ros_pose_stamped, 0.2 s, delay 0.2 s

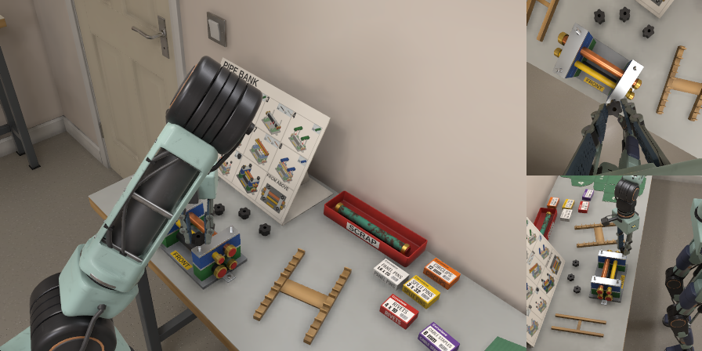R 395 158 145, 0 0 -100, 64 -77 0, 30. Base. Camera -139 -493 974, 59 51 -63, 66 -75 0
pose: {position: {x: 0.3951, y: 0.1578, z: 0.1451}, orientation: {x: -0.941, y: -0.338, z: 0.002, w: 0.001}}
gripper: {position: 0.0296}
base: {forward: 0.0000, left: 0.0000, turn_left: 0.000}

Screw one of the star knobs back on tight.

pose: {position: {x: 0.3957, y: 0.1582, z: 0.1312}, orientation: {x: -0.942, y: -0.336, z: 0.002, w: 0.001}}
gripper: {position: 0.0000}
base: {forward: 0.0000, left: 0.0001, turn_left: 0.000}
